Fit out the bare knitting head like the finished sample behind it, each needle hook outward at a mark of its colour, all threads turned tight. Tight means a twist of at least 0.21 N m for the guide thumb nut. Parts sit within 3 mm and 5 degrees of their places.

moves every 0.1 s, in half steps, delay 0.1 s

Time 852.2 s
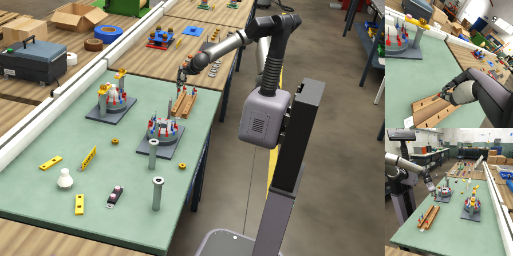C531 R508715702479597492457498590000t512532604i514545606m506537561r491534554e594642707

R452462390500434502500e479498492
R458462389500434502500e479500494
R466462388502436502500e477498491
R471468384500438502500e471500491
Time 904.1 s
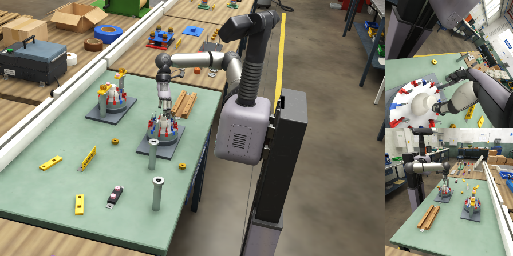C531 R498711633500600500514500401056t513505605i519573605m505574605r491534555e562668676

R510496378
R494500379
R477502379
R461504383
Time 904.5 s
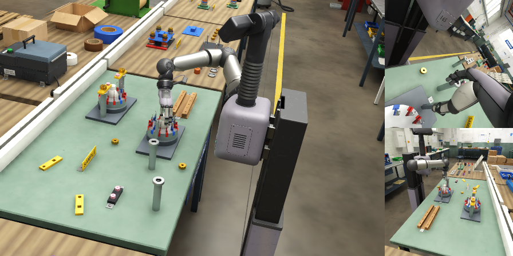C531 R500710611500600501514501401056t513505605i519573605m505574605r491534555e555662674

R452508388
R454516406
R465524434
R480524464
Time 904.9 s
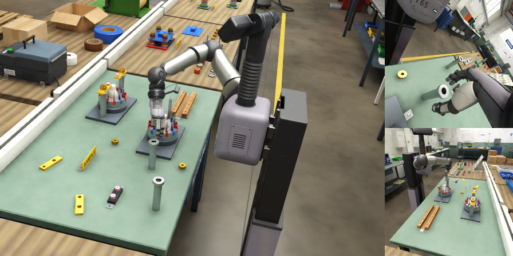C531 R493711591500600501514501401056t513505605i519573605m505574605r491534555e538654665

R492514485
hold
hold
hold
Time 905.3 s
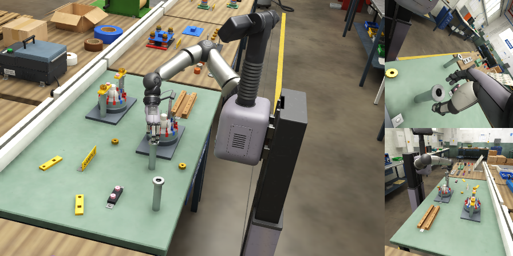C531 R490714587500600500514500401056t513505605i519573605m505574605r491534555e533654662

R500512496
R503524494
R503530494
R502530496
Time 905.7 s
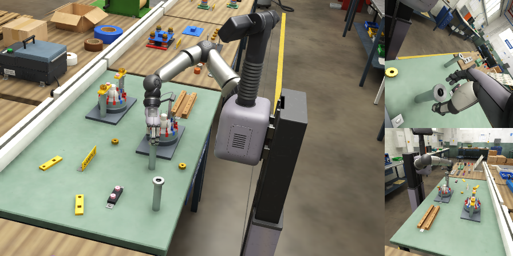C531 R490717587500600500514500401056t513505605i519573605m505574605r491534555e532654662

R500520498
hold
hold
hold
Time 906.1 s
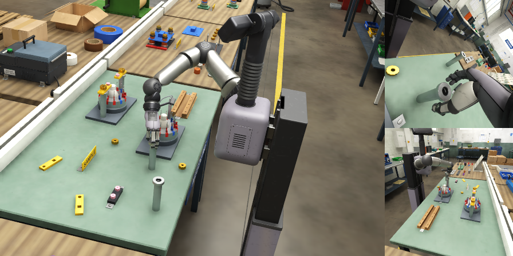C531 R490720587500600500514500401056t513505605i519573605m505574605r491534555e531656662

Rt500503500i501496500m500496500
Rt500504500m500495500
Ri500495500
Rt500504500i500495500m500495500
Rt500504500i500495500m500495500
Rt500504500i500495500m500495500
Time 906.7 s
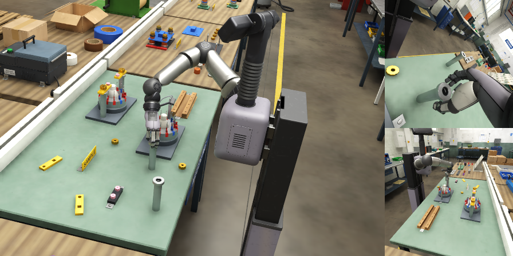C531 R490720587500600500514500401048t513508605i520568605m505569605r491534555e531656662

Rt500504500i500495500m500495500
Rt500504500i500495500m500495500
Rt500504500i500495500m500495500
Rt500500499i500494500m500495500
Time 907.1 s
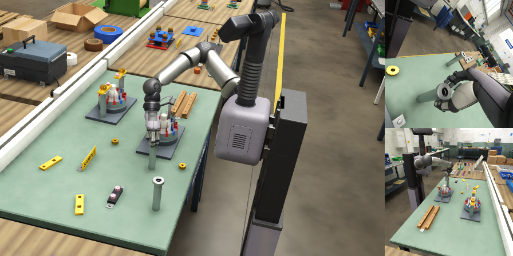C531 R490720587500600500514500401037t513513605i520562605m505563605r491534555e531656662

Rt500504500i500498500m500499500
Rt500509499i499498499m500499499r500500499
Rt501515498i499497499m500498499r500500497
Rt501513498i499495499m500496499
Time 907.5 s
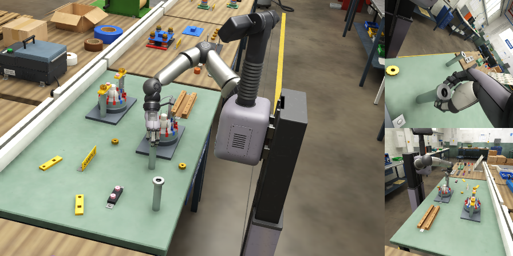C531 R490720587500600500514500401035t513513605i520560606m505561605r491534555e531656662

R500496498t501512498i499492498m500493498
R500484498r500500498e504502502
R500466498r500500498
R502438500r500500498
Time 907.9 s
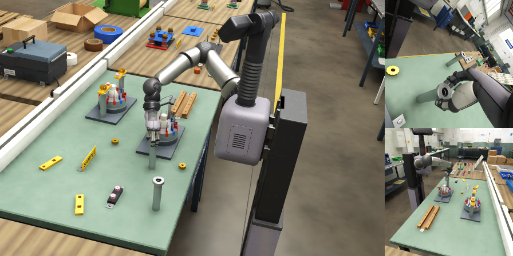C531 R490720587500600500514500401034t513515605i520561605m505561605r491534552e532656662

R501414506
R502398516i500493499r500501498
R501394526
R502396540
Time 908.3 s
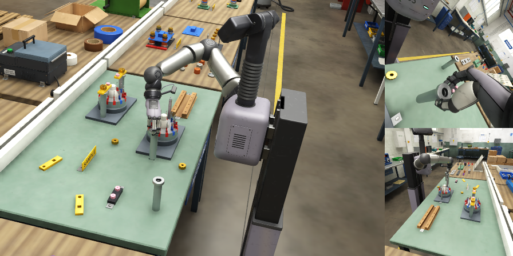C531 R490706588500600500514500401034t513514605i520560605m505561605r491534550e536652663

R502400553r500501498
R505408567
R505416577
R505428581e532510518
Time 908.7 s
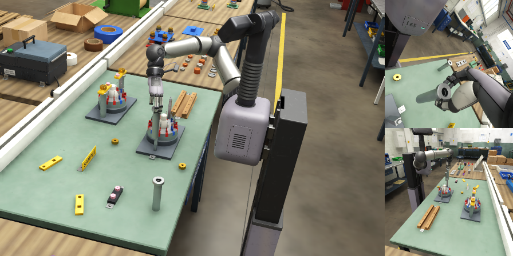C531 R491688598500600500514500401034t513514605i521560605m505561605r491535548e543649665

R503440577e525512515
R502470557e517510510
R502498532
R501510512
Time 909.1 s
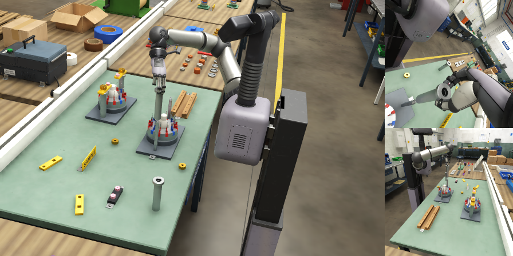C531 R491677612500600500514500401034t513514605i521560605m505561605r491536547e548650668

hold
hold
hold
R501500494502500498500
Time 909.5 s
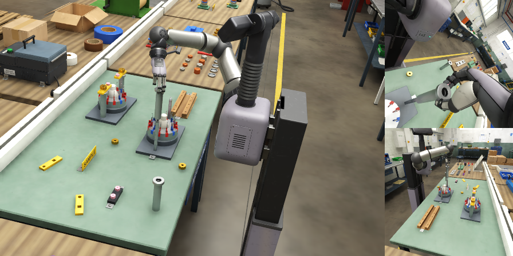C531 R491678614500600500514500401034t513514605i521560605m505561605r491536547e549651668

R501502492
R501512492
R500522496
R500530498
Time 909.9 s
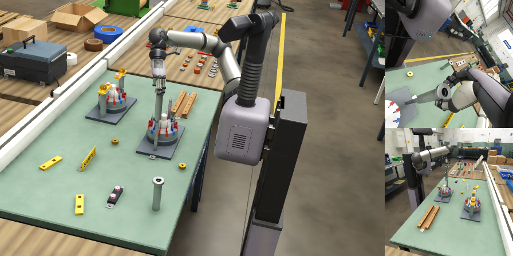C531 R491680613501600501514501401034t513514605i521560605m505561605r491536547e549651668

R502536498t502513498i498493499r500501500
R502552496
R500568496
R500580498
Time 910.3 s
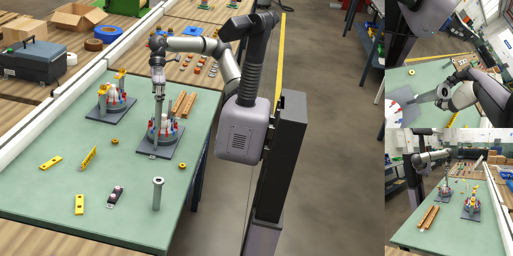C531 R491688613501600501514501401034t513514605i520560606m505561605r491536547e549653669

R500588498
R500590498
R500590498
R500578498
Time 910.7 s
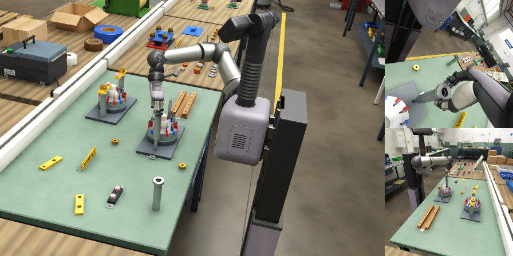C531 R491704613501600501514501401034t514514605i520560606m505561605r491536547e549658671

R500562498
R500544496
R500528496
R500514498t499513498
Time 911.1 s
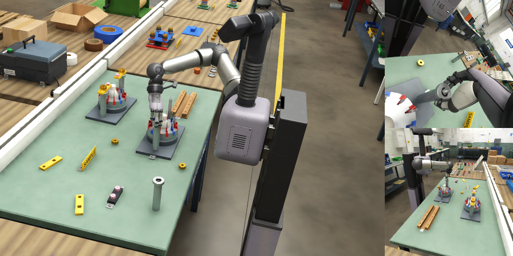C531 R491716613501600501514501401034t514514605i520560606m505561605r491536547e548661672

R500504498
hold
hold
Rt500506499i500497499m500497499
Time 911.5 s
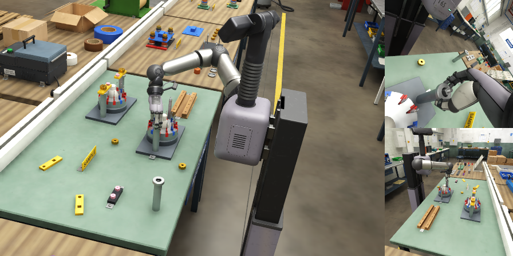C531 R491717613501600501514501401034t513514605i520560606m505561605r491536547e548662672

Rt501500500i500501500m500499500
Rt500499500i500502500m500502500
Rt500498500i500503500m500503500
Rt500497500i500504500m500504500
Rt500492500i500510500m500508500r500499502
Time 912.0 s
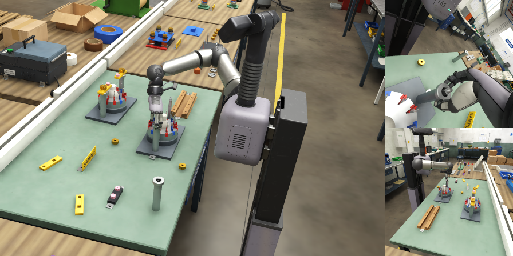C531 R491717613501600501514501401038t513512605i520562606m505563605r491536547e548662672

Rt500491500i500511500m500510500r500498505
Rt500495500r500498506
Ri500503500r500499505
Rr500499504
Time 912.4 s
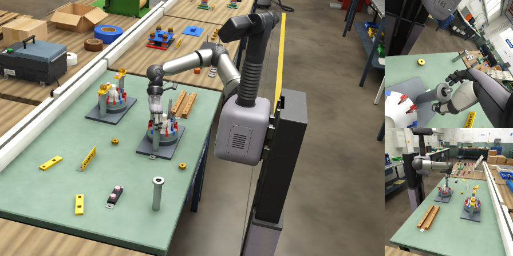C531 R491717613501600501514501401056t513504605i520573606m505572605r491535551e548662672

hold
Rt499501500
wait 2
R500488498
R500470498500498502500
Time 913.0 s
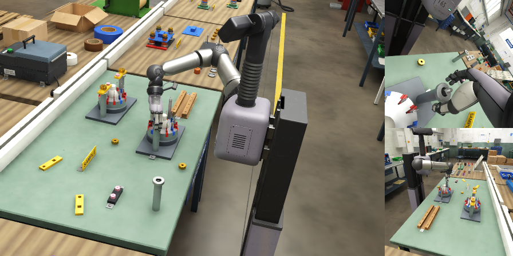C531 R491717613501600501514501401056t512505605i520573606m505574605r491534555e548662672

R501446488498496502500
R504428468498490500500e489480491
R505428440500486500500e472472483
R508446410500484500500
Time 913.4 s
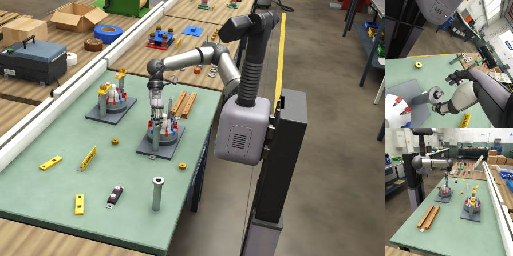C531 R492709611500600500517500401056t512505605i520573606m505574605r491534555e548659671

R510472388500486500500
R509494380500488500500
R512508379500488500500
R512514379500488500500
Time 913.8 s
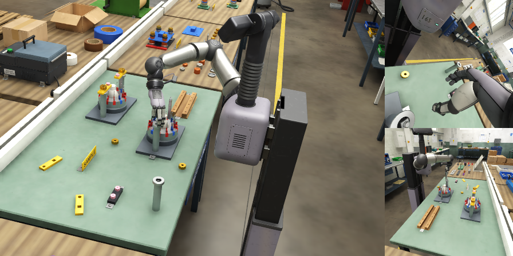C531 R493702593500600500526500403056t512505605i520573606m505574605r491534555e538653665

R512516379498488500500
R510516378498488500500
R510514378498488500500e428488422
R512516379500488500500e431492414
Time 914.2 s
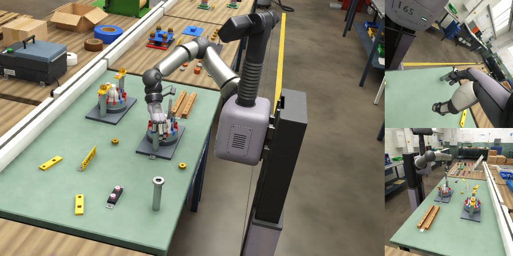C531 R495705571500600500533500406056t512505605i520573606m505574605r491534555e525648652

R512516379500490502500e436496406
R512516379500490502500
R511518381498492500500
R511522383498490500500
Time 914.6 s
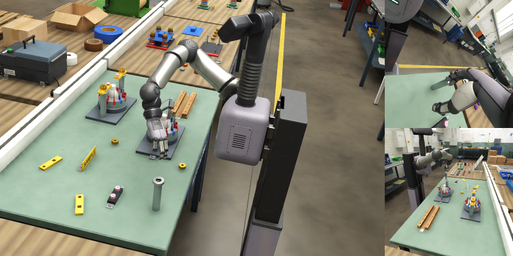C531 R497707552500600501539501408056t512505605i520573606m505574605r491534555e513646635

R509526400498490500500
R506530432500490502500
R504526462500492502500
hold
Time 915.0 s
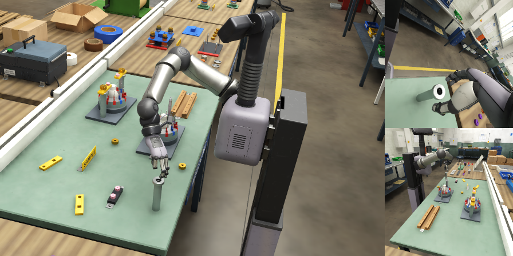C531 R498712531500600500546500411056t512505605i520573606m505574605r491534555e506648618

hold
hold
hold
hold
hold
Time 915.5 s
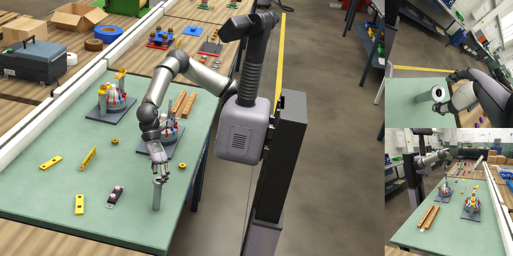C531 R499714529500600500547500412056t512505605i520573606m505574605r491534555e505650616

R502500502
hold
hold
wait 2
R500512496
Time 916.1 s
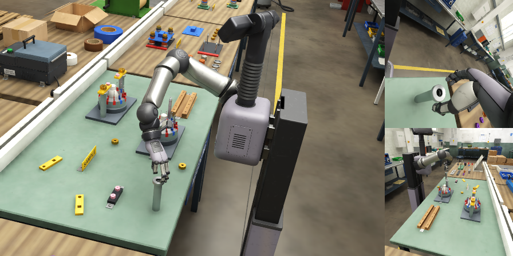C531 R499714530500600500547500412056t512505605i520573606m505574605r491534555e505650617

R502524496
R502532496
R502528498
R502520498
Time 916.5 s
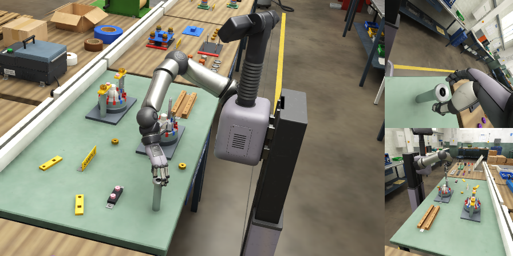C531 R499719529500600500547500412056t512505605i520573606m505574605r491534555e504651616

hold
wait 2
R500498500t500503500i500498500m500496500
Rt500504500i500497500m500495500
Rt500504500m500495500
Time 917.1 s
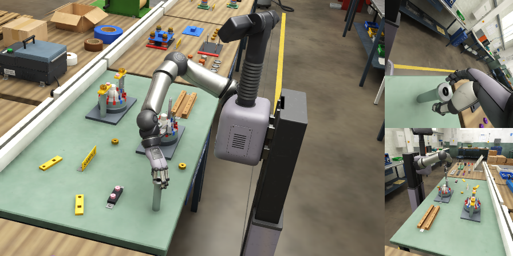C531 R499720529500600500547500412055t512506605i520573606m505573605r491534555e504652615

Rt500504500i500497500m500495500
Rt500504500i500497500m500495500
Rt500504500i500497500m500495500
Rt500504500i500496500m500495500
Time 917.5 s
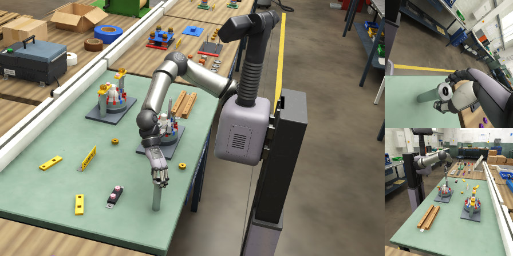C531 R499720529500600500547500412045t512510605i520569606m505566605r491534555e504652615

Rt500504500i500495500m500495500
Rt500504500i500494500m500495500
Rt500499500i500494500m501500500
Ri500493500m500501500
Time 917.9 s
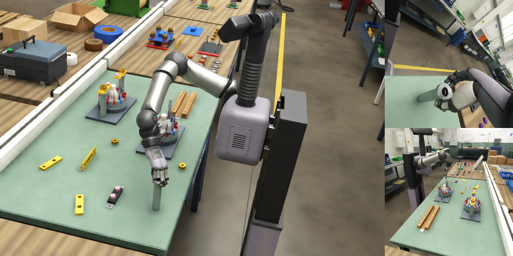C531 R499720529500600500547500412037t513513605i520564606m505562605r491534555e504652615

Ri500493500
Rt500506499i500498499m500497499
Rt501512499i500498499m500495499r500500498
R502498500t501509499i500500499m500496499
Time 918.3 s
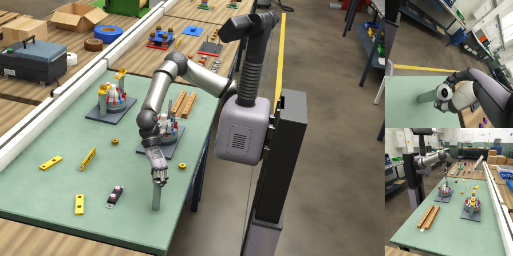C531 R499720529500600500547500412037t512511605i520559606m505562605r491534555e504652615

R502484502i499497499r500500497
R503468512500502500500t501507499i499495499m500496499
R509454543500504500500t501509499r500500498
R515450578500504500500m500495499r500500498
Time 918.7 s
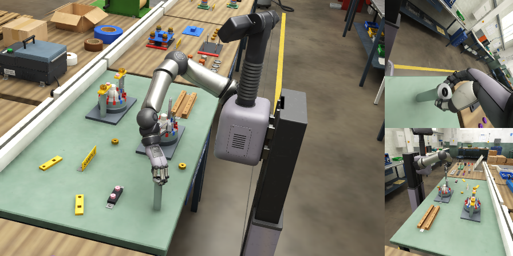C531 R499718530500600500547500412035t513514605i520561605m505561605r491534552e504651617

R520452605500504500500t500510499i499494499r500500498
R521456617t500511498m500494499r500500498
R523460621500504498500t500513498r500501498e563498616
R523460621r500501498
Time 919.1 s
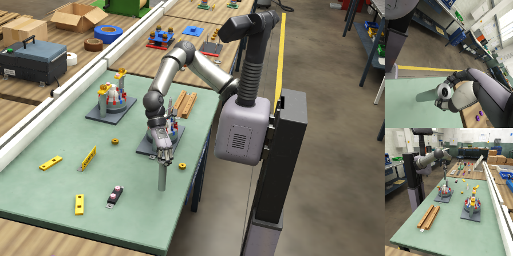C531 R502710547499600500545500411034t513514605i520561605m505561605r491534550e512646633

R523462619500504498500m500494498r500501498
R523462619502504500500
R521462619502504500500
R519462621502504500500
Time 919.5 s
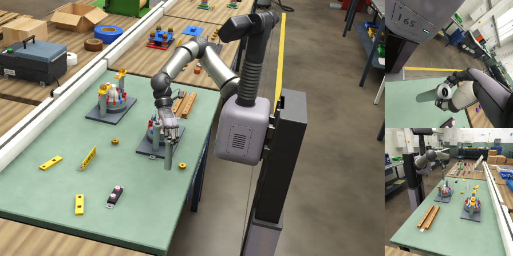C531 R506703569500600499542499409034t512514605i520561605m505561605r491535548e527647654

R517462621502504498500t501512498i499494499r500501499
R512462622502504498500
R506460621502504498500
R501460621
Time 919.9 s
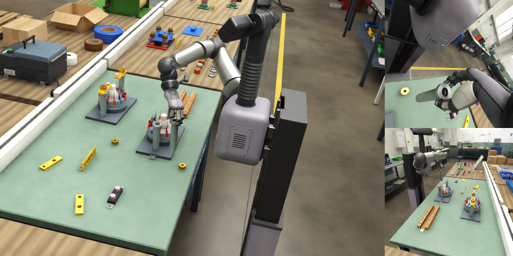C531 R509696592500600500540500408034t513514605i520561605m505561605r491536547e545652667

R496460622500504498500
R492462622500504498500
R488462621502504500500
R486462621502504500500
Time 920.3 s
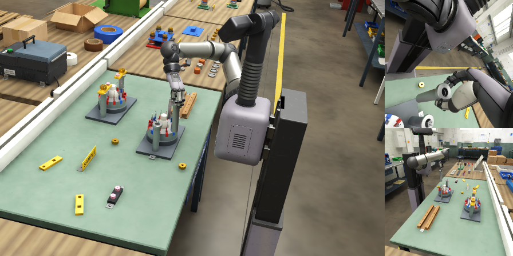C531 R508689614500600499537499407034t513514605i520561605m505561605r491536547e558659673

R484460623502504500500
R484460623502504498500
R484462623502504498500e500502500
R485464619502504498500
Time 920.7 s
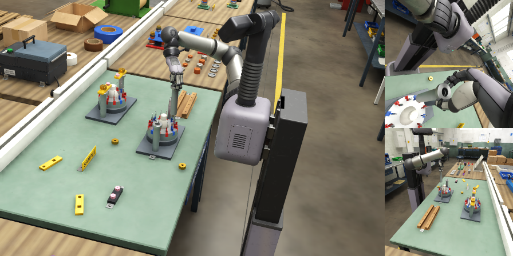C531 R506683634499600499535499406034t513514605i520561605m505561605r491536547e562661674

R486470603e493472491
R488476587e496444483
R490482575502502500500e499428476
R493496560502504500500e500446480
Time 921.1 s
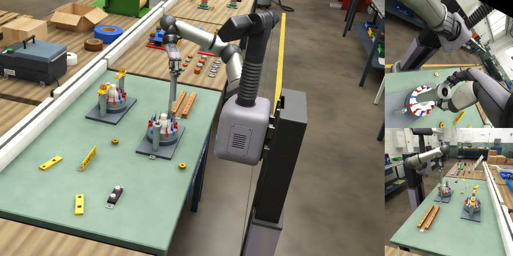C531 R503677656500600499534499406034t513514605i520561605m505561605r491536547e561657673

R497510542
R498514522502504500500
hold
hold
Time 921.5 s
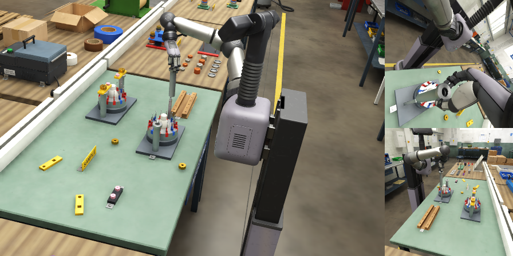C531 R502678665500600499532499405034t513514605i520561605m505561605r491536547e561651671

R500498496502500500500
hold
hold
R503498494502500502500
